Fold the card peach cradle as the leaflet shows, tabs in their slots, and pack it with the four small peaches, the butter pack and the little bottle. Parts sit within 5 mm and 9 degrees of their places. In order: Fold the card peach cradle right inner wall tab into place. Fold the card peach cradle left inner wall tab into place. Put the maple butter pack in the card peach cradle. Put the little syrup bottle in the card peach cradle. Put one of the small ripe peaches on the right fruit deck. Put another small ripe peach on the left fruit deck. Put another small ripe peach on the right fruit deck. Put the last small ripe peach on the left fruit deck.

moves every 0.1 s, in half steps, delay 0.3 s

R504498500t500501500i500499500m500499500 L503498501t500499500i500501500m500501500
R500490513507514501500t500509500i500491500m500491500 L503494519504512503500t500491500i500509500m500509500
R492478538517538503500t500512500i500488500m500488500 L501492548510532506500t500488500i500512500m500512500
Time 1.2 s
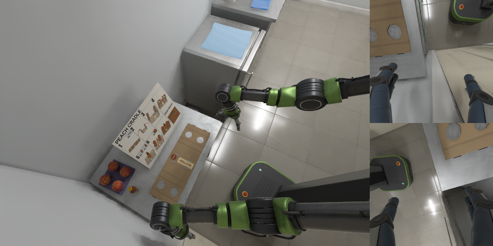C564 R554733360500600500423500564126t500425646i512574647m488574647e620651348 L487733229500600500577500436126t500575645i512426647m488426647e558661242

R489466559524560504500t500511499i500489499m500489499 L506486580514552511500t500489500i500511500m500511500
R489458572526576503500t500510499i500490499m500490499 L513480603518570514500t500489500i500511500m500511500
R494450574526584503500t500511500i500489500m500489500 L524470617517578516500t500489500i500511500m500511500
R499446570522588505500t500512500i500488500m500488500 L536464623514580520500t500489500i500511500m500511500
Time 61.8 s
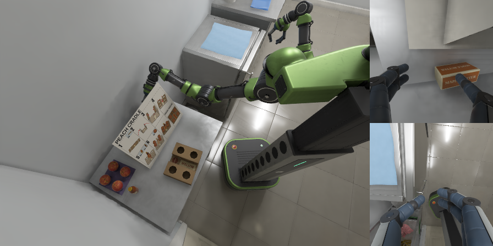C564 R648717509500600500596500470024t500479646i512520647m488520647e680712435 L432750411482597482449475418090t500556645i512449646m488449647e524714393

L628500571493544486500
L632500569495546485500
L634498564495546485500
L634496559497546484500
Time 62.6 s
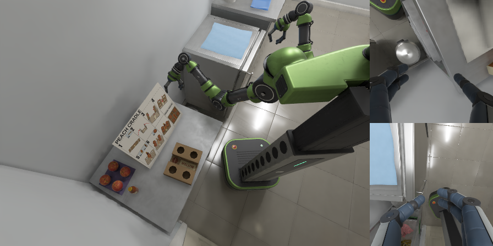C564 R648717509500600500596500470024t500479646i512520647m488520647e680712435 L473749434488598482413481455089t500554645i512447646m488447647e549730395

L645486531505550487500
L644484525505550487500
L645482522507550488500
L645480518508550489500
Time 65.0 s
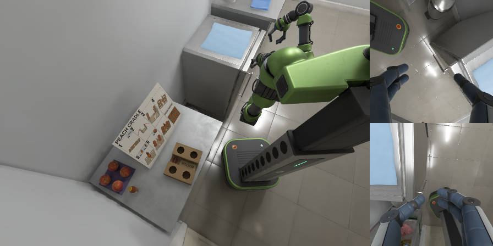C564 R648717509500600500596500470024t500479646i512520647m488520647e680712435 L613730452502598520464482592089t500554645i512447646m488447647e591743374

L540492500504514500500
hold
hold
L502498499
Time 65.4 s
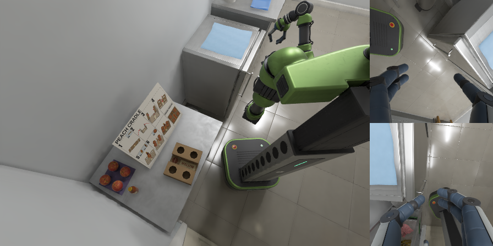C564 R648717509500600500596500470024t500479646i512520647m488520647e680712435 L629728453504597525483476596089t500554645i512447646m488447647e596742376

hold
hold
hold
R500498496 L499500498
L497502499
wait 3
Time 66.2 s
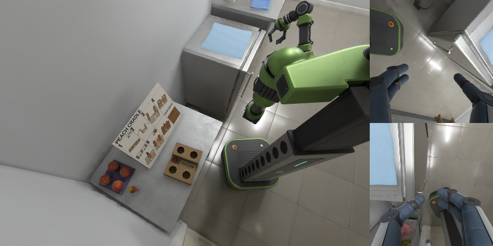C564 R648717509500600500596500470024t500479646i512520647m488520647e680712435 L630727454505597525484476596089t500554645i512447646m488447647e597742376

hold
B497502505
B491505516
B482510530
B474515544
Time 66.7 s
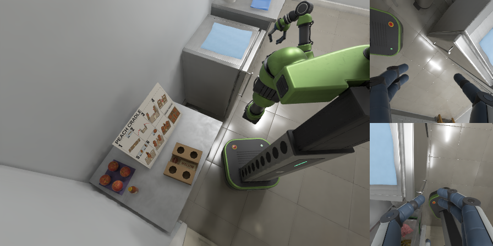C564 R648717508500600500596500470024t500479646i512520647m488520647e680712435 L630728454505597525484476596089t500554645i512447646m488447647e596742376

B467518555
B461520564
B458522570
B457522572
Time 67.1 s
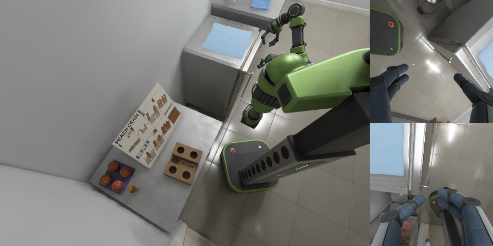C564 R631718502499600500598500479024t500479646i512520647m488520647e668712430 L618728446502597525476476594089t500554645i512447646m488447647e590742365

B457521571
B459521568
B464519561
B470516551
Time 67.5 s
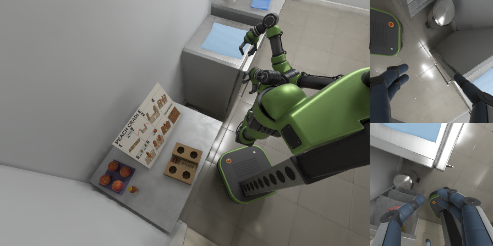C564 R590717477500600500600500499024t500479646i512520647m488520647e642712415 L588728419497597525457476587089t500554645i512447646m488447647e579742335

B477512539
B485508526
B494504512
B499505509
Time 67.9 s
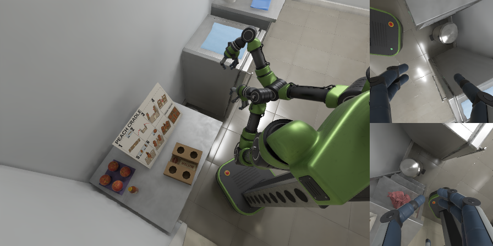C564 R559717448500600500598500518024t500479646i512520647m488520647e621712398 L568728391493597525442476578089t500554645i512447646m488447647e574742307

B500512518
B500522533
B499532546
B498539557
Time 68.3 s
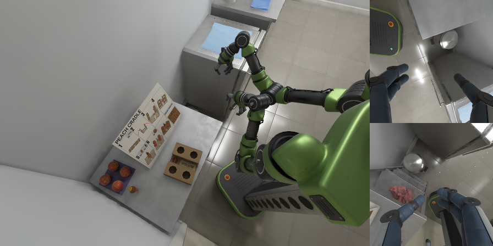C564 R551717440500600500597500523024t500479646i512520647m488520647e616712392 L563728384491597524438476574089t500554645i512447646m488447647e574742300

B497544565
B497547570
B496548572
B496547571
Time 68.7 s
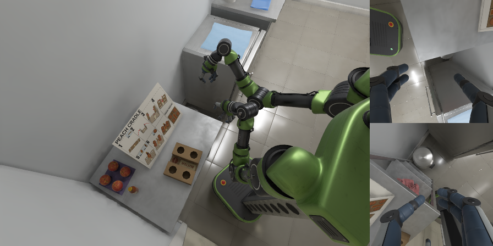C564 R527717425500600500594501534024t500479646i512520647m488520647e592712382 L545728370488597522430476567089t500554645i512447646m488447647e563742284

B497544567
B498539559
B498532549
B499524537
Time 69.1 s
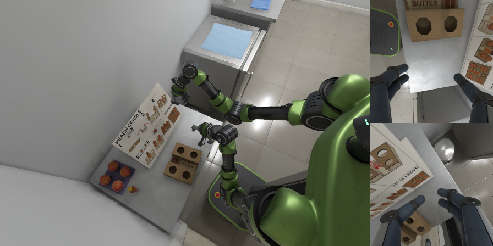C564 R481717381500600500583500555024t500479646i512520647m488520647e558712359 L512728333484597519416476549089t500554645i512447646m488447647e551742257

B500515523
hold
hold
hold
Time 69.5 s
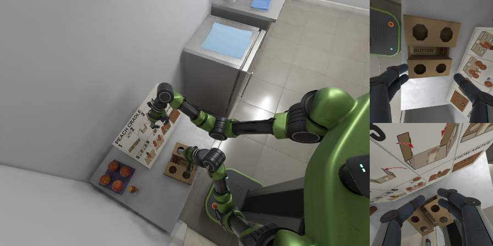C564 R459717350500600501575500566024t500479646i512520647m488520647e538712339 L496728307481597517410476536089t500554645i512447646m488447647e545742237

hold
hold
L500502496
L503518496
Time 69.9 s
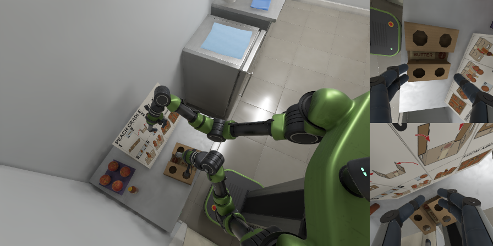C564 R456717346500600500573500568024t500479646i512520647m488520647e536712337 L494728303481597516409476534089t500554645i512447646m488447647e545742235

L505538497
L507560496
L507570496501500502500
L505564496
